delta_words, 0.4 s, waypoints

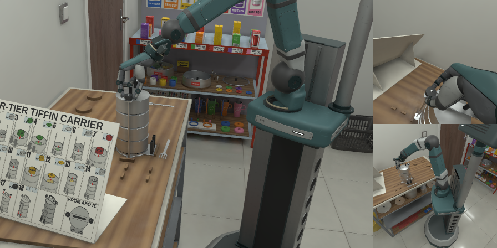R -151 473 1137, -7 94 -34, -98 0 21, 13, tips 14 27 124, 15 66 125, 7 44 74. Base. Camera 1620, 3 45 90, 100 -6 0

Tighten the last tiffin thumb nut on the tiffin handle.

R near 2 tipaway 20 ccw 25 tipleft 1 close 13t503519495i503482495m500500495 B500500500
